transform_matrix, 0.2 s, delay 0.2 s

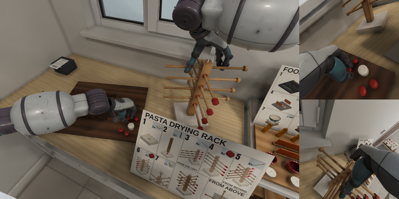R 726 -48 338, 1 0 -100, 49 -87 1, 119, tips 21 -14 152, 30 130 153, 5 131 154. L 596 269 30, 0 0 -100, -93 36 0, 13, tips 22 -42 153, 34 -76 155, 9 -76 154. Base. Head 17 48. Camera 189 23 686, 64 19 -74, 29 -96 0
right matrix: 0.871 0.491 0.006 0.726 0.491 -0.871 -0.005 -0.048 0.003 0.007 -1.000 0.338; gripper: 0.119; thumb: 0.021 -0.014 0.152; index: 0.030 0.130 0.153; middle: 0.005 0.131 0.154
left matrix: -0.362 -0.932 0.002 0.596 -0.932 0.362 0.000 0.269 -0.001 -0.002 -1.000 0.030; gripper: 0.013; thumb: 0.022 -0.042 0.153; index: 0.034 -0.076 0.155; middle: 0.009 -0.076 0.154
base: 0.000 0.000 0.000
head: 0.291 0.835

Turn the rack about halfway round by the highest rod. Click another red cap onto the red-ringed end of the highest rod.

right matrix: 0.942 0.335 0.008 0.727 0.335 -0.942 -0.008 -0.050 0.005 0.010 -1.000 0.339; thumb: 0.037 -0.011 0.153; index: 0.030 0.130 0.154; middle: -0.001 0.129 0.154
left matrix: -0.362 -0.932 0.002 0.596 -0.932 0.362 0.000 0.269 -0.001 -0.001 -1.000 0.030; gripper: 0.000; thumb: 0.022 -0.049 0.151; index: 0.033 -0.073 0.154; middle: 0.009 -0.073 0.154
